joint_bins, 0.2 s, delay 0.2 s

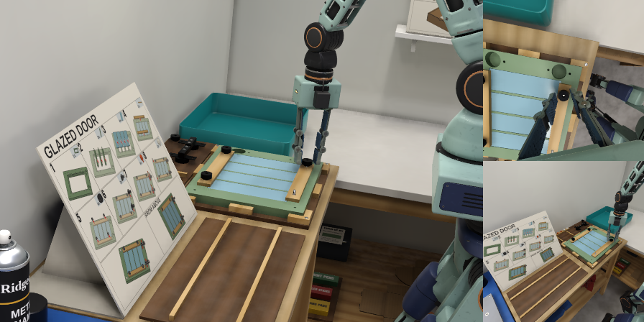R joints 13 25 -12 127 11 28 31, 380 -149 907, 0 0 -100, -90 -43 0, 33. Torso joints 393. Base. Camera 198 1592 1534, 18 -92 -35, -97 -22 9

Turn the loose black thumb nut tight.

148 128 150 128 108 128 55 62 128 128 128 128
